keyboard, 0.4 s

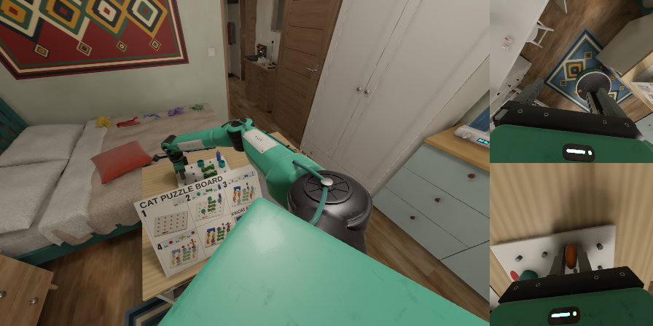R -338 663 607, -1 100 -1, -42 0 91, 23. L -644 249 -195, 0 100 0, 57 0 82, 110. Base. Head -55 43. Camera 695, 0 68 73, 100 0 0

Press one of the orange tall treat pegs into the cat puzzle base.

R> r2 z12
